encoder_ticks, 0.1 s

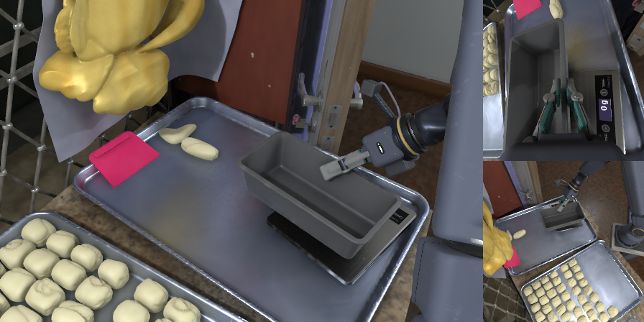R joints 26 37 -16 115 69 58 64, 504 -118 102, 42 53 -73, 46 -82 -33, 9. Camera 29 221 600, 71 -26 -66, -30 -95 5
2342,2470,1867,3353,2836,2707,2778,9

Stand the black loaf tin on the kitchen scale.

2380,2472,1848,3354,2828,2726,2764,0
